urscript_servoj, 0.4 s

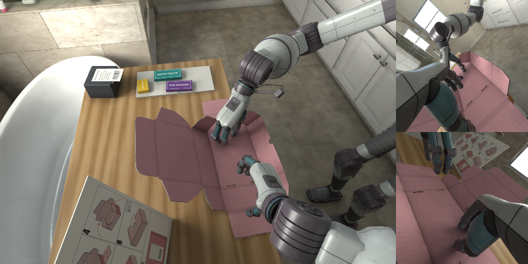R joints 58 32 -42 103 43 -70 10, 735 -71 24, 2 3 -100, 82 57 3, 27, tips 21 34 153, 30 81 155, 6 81 154. L joints 90 52 -79 92 118 -51 -78, 734 158 86, 24 -21 -95, 11 98 -19, 93, tips 21 0 154, 30 -111 155, 5 -115 155. Torso joints 494. Base. Camera 897 404 723, -7 -59 -81, -99 14 -2
servoj([1.0197, 0.5522, -0.7300, 1.7914, 0.7529, -1.2275, 0.1753]) # right
rq_move(198) # right
set_thumb([0.021, 0.034, 0.153]) # right
set_index([0.030, 0.081, 0.155]) # right
set_middle([0.006, 0.081, 0.154]) # right
servoj([1.5716, 0.9088, -1.3872, 1.6062, 2.0601, -0.8830, -1.3576]) # left
rq_move(56) # left
set_thumb([0.021, 0.000, 0.154]) # left
set_index([0.030, -0.111, 0.155]) # left
set_middle([0.005, -0.115, 0.155]) # left
set_torso([0.494])
set_base([0.000, 0.000, 0.0000])

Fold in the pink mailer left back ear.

servoj([1.0025, 0.5533, -0.7306, 1.7852, 0.7404, -1.1959, 0.1697]) # right
rq_move(193) # right
set_thumb([0.023, 0.031, 0.155]) # right
set_index([0.030, 0.080, 0.155]) # right
servoj([1.4297, 0.8683, -1.2353, 1.4123, 2.3316, -1.0393, -1.7652]) # left
rq_move(108) # left
set_thumb([0.021, -0.013, 0.153]) # left
set_index([0.030, -0.101, 0.155]) # left
set_middle([0.006, -0.103, 0.155]) # left
set_torso([0.492])
set_base([0.000, 0.000, 0.0001])
